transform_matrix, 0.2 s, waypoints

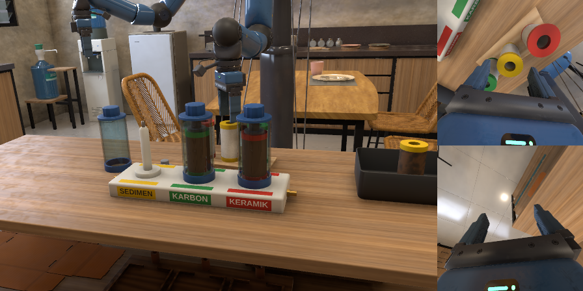R 620 -150 294, 0 0 -100, 0 100 0, 94. L 308 459 145, 0 0 -100, -7 -100 0, 78. Base. Camera 732 1419 409, -35 -88 -32, -92 39 -4
right matrix: -1.000 0.000 0.000 0.620 0.000 1.000 0.000 -0.150 0.000 0.000 -1.000 0.294; gripper: 0.094
left matrix: 0.998 -0.070 0.002 0.308 -0.070 -0.998 0.001 0.459 0.002 -0.001 -1.000 0.145; gripper: 0.078
base: 0.000 0.000 0.000

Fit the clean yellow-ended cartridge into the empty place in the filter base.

left matrix: 0.997 -0.079 0.002 0.307 -0.079 -0.997 0.001 0.458 0.002 -0.001 -1.000 0.123
